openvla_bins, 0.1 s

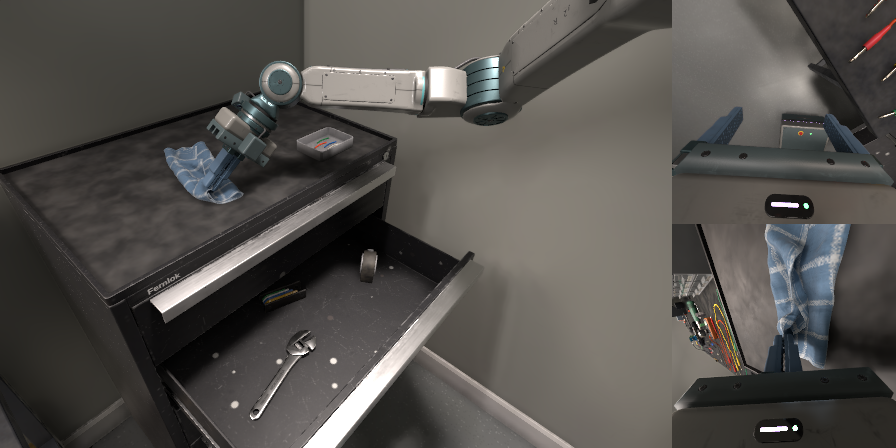R -221 -75 691, -61 78 11, 52 30 80, 2. L -297 374 105, -4 79 61, -7 -61 79, 110. Camera 715, 5 -79 -61

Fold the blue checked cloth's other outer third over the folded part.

130 127 125 135 136 121 0 128 128 128 128 128 128 255
